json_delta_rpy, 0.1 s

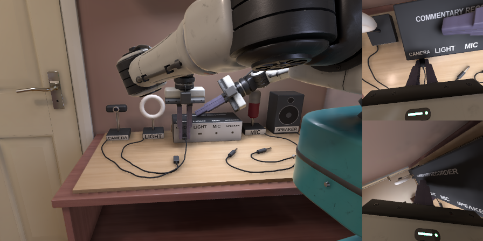R 653 81 109, 26 82 -51, -60 -28 -75, 0. L 579 162 56, -1 0 -100, -21 -98 0, 16. Base. Camera -162 397 369, 91 -27 -32, -29 -96 -1

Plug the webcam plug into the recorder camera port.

{"left": {"position": {"x": 4.4, "y": -0.8, "z": -0.5}, "rotation": {"roll": -0.1, "pitch": -0.6, "yaw": 0.0}, "grip": 0.00}}
